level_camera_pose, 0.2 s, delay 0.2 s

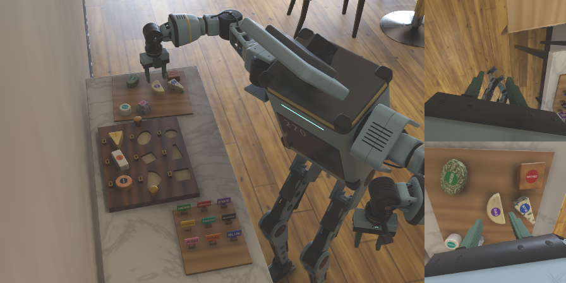R -219 1356 1850, 1 100 1, 92 -1 40, 58. L 450 1259 939, 0 100 0, -99 0 16, 48. Base. Camera 1441, 1 68 73, 100 -1 0
R445839712501600501592499540058 L613815485500600500401500516048 B500500500

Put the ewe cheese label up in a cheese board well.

R445846713501600501591499540058
